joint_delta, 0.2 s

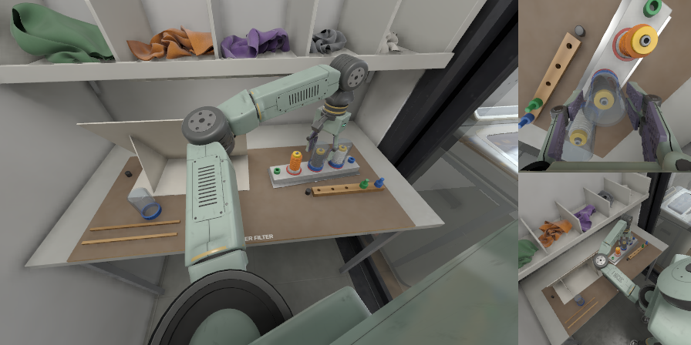R joints 5 102 78 88 78 102 156, 567 -418 919, 0 0 -100, 95 30 0, 64. Torso joints 578. Base. Head -24 47. Camera 229 -33 1307, 62 -28 -73, -41 -91 0

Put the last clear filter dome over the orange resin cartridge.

R506520485480485519506500 B500500500
